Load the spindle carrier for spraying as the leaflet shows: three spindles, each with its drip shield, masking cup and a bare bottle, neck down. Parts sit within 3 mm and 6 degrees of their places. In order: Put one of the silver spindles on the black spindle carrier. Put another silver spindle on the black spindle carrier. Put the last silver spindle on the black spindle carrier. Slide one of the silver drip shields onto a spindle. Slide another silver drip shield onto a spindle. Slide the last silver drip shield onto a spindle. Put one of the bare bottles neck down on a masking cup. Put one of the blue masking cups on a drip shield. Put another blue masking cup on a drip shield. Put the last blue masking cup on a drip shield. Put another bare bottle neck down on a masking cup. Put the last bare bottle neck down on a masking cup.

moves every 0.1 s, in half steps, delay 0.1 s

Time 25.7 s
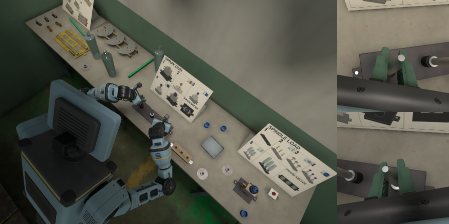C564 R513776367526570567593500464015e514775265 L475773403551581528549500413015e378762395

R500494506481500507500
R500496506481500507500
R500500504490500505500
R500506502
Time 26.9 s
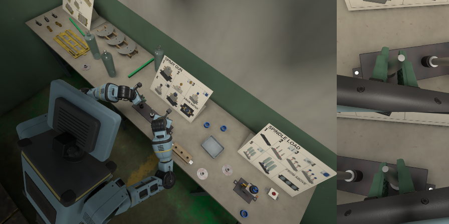C564 R514778369522579558593500464015e514771271 L475773403551581528549500413015e378762395

R499498492515500493500
R499500492512500495500
R499500492512500495500
R499502492510500495500
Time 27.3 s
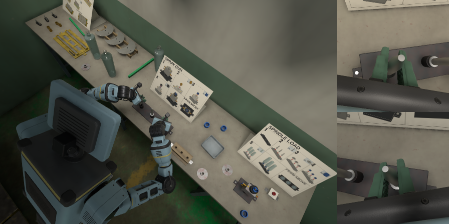C564 R513778368525571566593501464015e514775265 L475773403551581528549500413015e378762395

R498506494506500496500
R500508496
R500512498
R502512498
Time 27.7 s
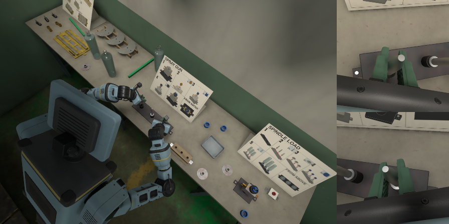C564 R513779367526566570594501465015e513777262 L475773403551581528549500413015e378762395

R502512498
R502510496
R500510496
R502508498498500500521
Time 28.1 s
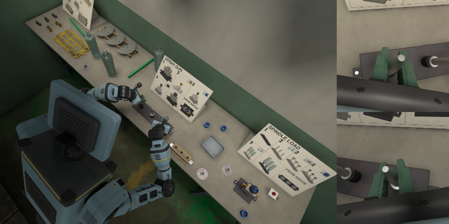C564 R513781367526566570594501465015e513779261 L475773403551581528549500413015e378762395

hold
hold
hold
R498500500
